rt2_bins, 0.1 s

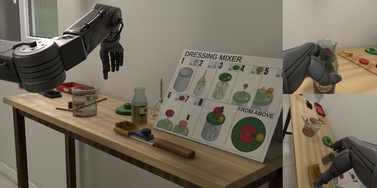R 447 -319 212, 6 6 -100, 70 70 9, 81, tips 13 -10 103, 18 89 104, 3 90 105, -11 90 102, -24 88 86. L 503 362 118, 16 -75 -64, -97 1 -24, 37, tips 15 -9 104, 18 -57 105, 4 -60 105, -11 -63 102, -23 -60 91. Base. Camera -256 -1255 394, 65 73 -21, 74 -67 1

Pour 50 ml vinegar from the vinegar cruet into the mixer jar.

0 128 128 128 128 128 128 0 128 128 128 128 128 128 128 128 128 128 128 128 128 128 128 128 129 121 128 128 128 184 128 128 128 128 128 128 128 128 128 128 128 128 128 128 128 128 128 128
